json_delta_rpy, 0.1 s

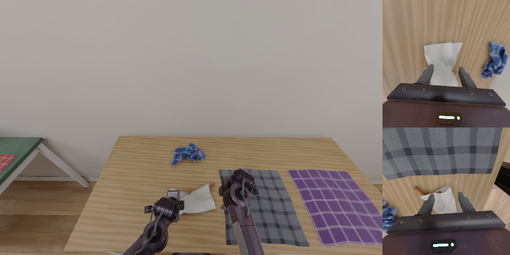R 371 -145 918, 0 21 -98, -100 1 0, 59. L 360 66 910, 40 -8 -91, 92 1 40, 62. Base. Head 0 45. Camera 135 1 1634, 71 0 -71, 0 -100 0

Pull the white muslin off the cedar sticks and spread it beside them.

{"left": {"position": {"x": 1.0, "y": 7.1, "z": 0.1}, "rotation": {"roll": -0.6, "pitch": 2.1, "yaw": -0.2}}}
